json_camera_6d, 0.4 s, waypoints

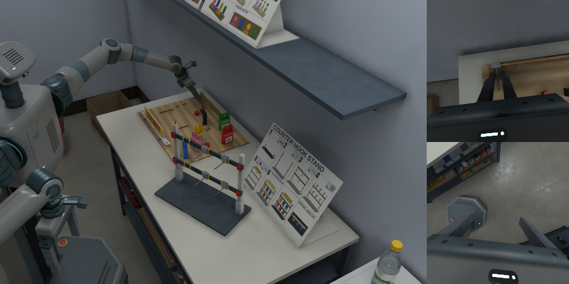R -428 317 1223, 0 80 60, -12 59 -80, 128. L -89 -254 2351, 42 57 70, 48 51 -71, 20. Base. Camera 1999, 0 -80 -60
{"right": {"position": [-0.428, 0.317, 1.223], "rotation": [0.993, 0.072, -0.097, -0.121, 0.593, -0.796], "gripper": 0.128}, "left": {"position": [-0.089, -0.254, 2.351], "rotation": [0.767, -0.639, 0.059, 0.483, 0.514, -0.709], "gripper": 0.020}, "base": [0.000, 0.000, 0.000]}

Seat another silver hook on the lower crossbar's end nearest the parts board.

{"right": {"position": [-0.428, 0.317, 1.223], "rotation": [0.993, 0.071, -0.098, -0.121, 0.594, -0.795], "gripper": 0.128}, "left": {"position": [-0.089, -0.252, 2.352], "rotation": [0.767, -0.639, 0.055, 0.483, 0.520, -0.704], "gripper": 0.005}, "base": [0.000, 0.000, 0.000]}
